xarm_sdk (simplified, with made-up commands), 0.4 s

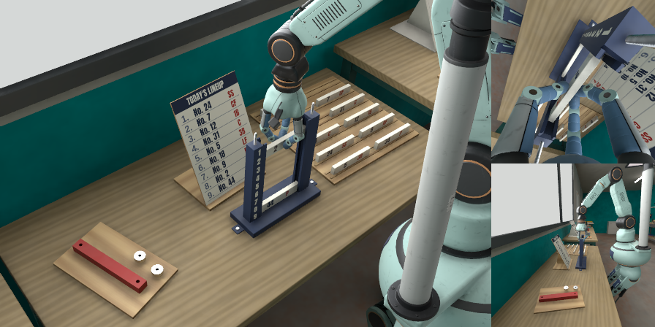R 354 128 220, -1 0 -100, 100 6 -1, 7, tips 0 -16 146, 5 7 144, -8 7 143. Base. Camera -317 796 1036, 55 -47 -69, -62 -78 3
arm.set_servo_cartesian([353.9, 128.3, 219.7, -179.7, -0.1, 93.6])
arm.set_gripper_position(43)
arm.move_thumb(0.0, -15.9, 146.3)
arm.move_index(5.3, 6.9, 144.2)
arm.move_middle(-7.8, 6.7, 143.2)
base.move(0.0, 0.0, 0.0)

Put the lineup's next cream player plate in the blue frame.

arm.set_servo_cartesian([352.6, 128.2, 116.6, -179.8, 0.3, 93.6])
arm.set_gripper_position(0)
arm.move_thumb(0.0, -2.1, 139.4)
arm.move_index(-2.7, -5.1, 137.2)
arm.move_middle(-0.9, -1.2, 138.1)
base.move(-0.1, 0.0, 0.0)
